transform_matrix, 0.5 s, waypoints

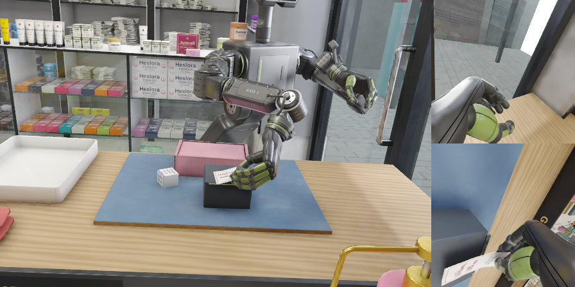R 563 -542 973, -44 -76 -47, 81 -11 -57, 0, tips 15 41 124, 21 51 125, 4 58 125, -12 50 121, -28 52 110. L 521 -24 1102, 59 -59 -55, -76 -64 -13, 20, tips 15 -29 125, 21 -65 126, 4 -64 125, -13 -65 121, -27 -66 109. Base. Camera 1166 -1060 1357, -75 56 -35, 58 81 6
right matrix: -0.382 0.813 -0.440 0.563 0.635 -0.114 -0.764 -0.542 -0.671 -0.571 -0.473 0.973; gripper: 0.000; thumb: 0.015 0.041 0.124; index: 0.021 0.051 0.125; middle: 0.004 0.058 0.125; ring: -0.012 0.050 0.121; little: -0.028 0.052 0.110
left matrix: 0.273 -0.761 0.588 0.521 -0.495 -0.635 -0.593 -0.024 0.825 -0.130 -0.550 1.102; gripper: 0.020; thumb: 0.015 -0.029 0.125; index: 0.021 -0.065 0.126; middle: 0.004 -0.064 0.125; ring: -0.013 -0.065 0.121; little: -0.027 -0.066 0.109
base: 0.000 0.000 0.000

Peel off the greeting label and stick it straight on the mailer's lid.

right matrix: -0.381 0.814 -0.439 0.582 0.636 -0.114 -0.764 -0.555 -0.671 -0.570 -0.473 1.034; thumb: 0.017 0.047 0.122; index: 0.021 0.048 0.124; middle: 0.005 0.056 0.124; ring: -0.012 0.049 0.121; little: -0.027 0.052 0.110
left matrix: 0.273 -0.762 0.588 0.522 -0.495 -0.635 -0.593 -0.024 0.825 -0.129 -0.551 1.102; index: 0.021 -0.064 0.125
